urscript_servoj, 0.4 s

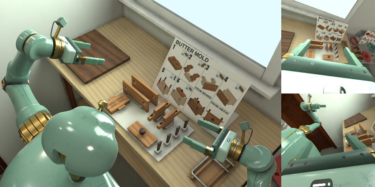R joints 58 33 -36 98 -73 85 -62, 441 -49 341, -28 96 -7, 91 24 -33, 110. L joints 19 73 53 139 -123 116 1, 344 361 452, 84 -20 -50, -15 -98 14, 110. Torso joints 348. Base. Camera -5 -296 1079, 43 49 -76, 76 -65 1
servoj([1.0066, 0.5725, -0.6295, 1.7059, -1.2727, 1.4753, -1.0805]) # right
rq_move(0) # right
servoj([0.3295, 1.2806, 0.9238, 2.4343, -2.1482, 2.0251, 0.0218]) # left
rq_move(0) # left
set_torso([0.348])
set_base([0.000, 0.000, 0.0000])

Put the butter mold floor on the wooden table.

servoj([1.0075, 0.5712, -0.6304, 1.7076, -1.2740, 1.4733, -1.0772]) # right
servoj([0.3279, 1.2771, 0.9280, 2.4326, -2.1495, 2.0289, 0.0159]) # left
set_base([-0.008, 0.053, -0.0720])
